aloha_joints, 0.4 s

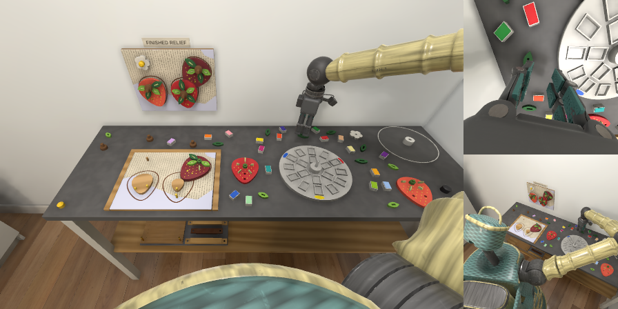R joints 150 63 11 107 109 64 -23, 640 -547 72, 0 1 -100, -70 71 1, 37. Torso joints 562. Base. Head -22 46. Camera 125 -31 611, 64 -26 -72, -37 -93 0
[2.622, 1.093, 0.193, 1.860, 1.905, 1.115, -0.398, 0.33, 0.562, 0.000, 0.000, 0.000, -0.383, 0.802]

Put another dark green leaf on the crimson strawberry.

[2.618, 1.115, 0.159, 1.795, 1.897, 1.117, -0.488, 0.33, 0.562, 0.000, 0.000, 0.000, -0.381, 0.802]
